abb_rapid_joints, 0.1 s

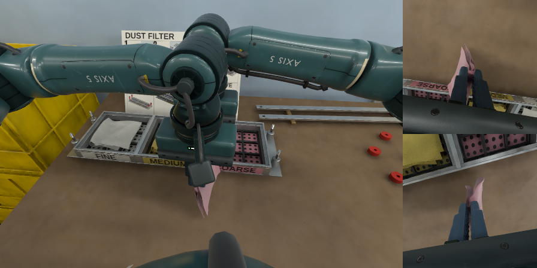R joints 96 10 -85 93 -84 95 86, 411 29 161, -1 0 -100, -4 -100 0, 5. L joints 94 23 -81 121 -81 97 -85, 316 35 161, 0 1 -100, 6 100 1, 9. Torso joints 272. Base. Head 6 43. Camera 112 8 465, 73 7 -68, 10 -100 0
T_ROB_R: MoveAbsJ [95.6,10.3,-85.3,92.9,-83.8,95.4,85.6], vmax, fine, tool0;
T_ROB_R: g_MoveTo 5.5;
T_ROB_L: MoveAbsJ [94.1,22.9,-81.3,120.8,-81.3,97.2,-84.5], vmax, fine, tool0;
T_ROB_L: g_MoveTo 9.4;
Set_torso [271.9];
Set_base [0.0,0.0,0.0];
Set_head [5.6,43.0];

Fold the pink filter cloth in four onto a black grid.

T_ROB_R: MoveAbsJ [96.9,9.1,-84.3,90.5,-82.8,96.7,84.7], vmax, fine, tool0;
T_ROB_R: g_MoveTo 7.2;
T_ROB_L: MoveAbsJ [95.4,23.5,-79.7,119.8,-79.2,98.7,-85.9], vmax, fine, tool0;
T_ROB_L: g_MoveTo 5.4;
Set_base [0.0,0.3,0.0];
